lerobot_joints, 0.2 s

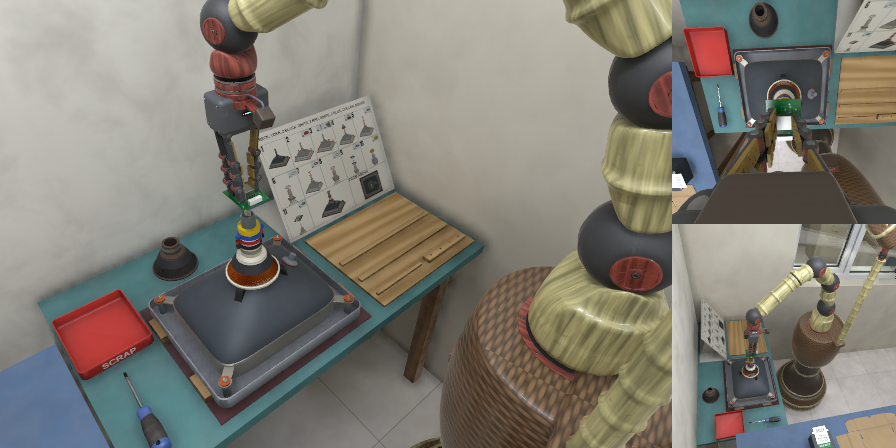R joints -14 13 25 83 0 58 24, 615 152 355, 0 0 -100, -17 -98 0, 23. Torso joints 227. Base. Camera 80 609 834, 45 -63 -63, -79 -61 5
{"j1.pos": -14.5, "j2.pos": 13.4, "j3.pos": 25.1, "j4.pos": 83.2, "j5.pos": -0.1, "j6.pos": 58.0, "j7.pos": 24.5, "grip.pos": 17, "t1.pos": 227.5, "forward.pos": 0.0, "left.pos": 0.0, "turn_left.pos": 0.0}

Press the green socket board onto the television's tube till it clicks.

{"j1.pos": -14.4, "j2.pos": 13.6, "j3.pos": 25.6, "j4.pos": 83.5, "j5.pos": 0.4, "j6.pos": 56.8, "j7.pos": 24.2, "grip.pos": 9, "t1.pos": 227.5, "forward.pos": 0.0, "left.pos": 0.0, "turn_left.pos": 0.0}
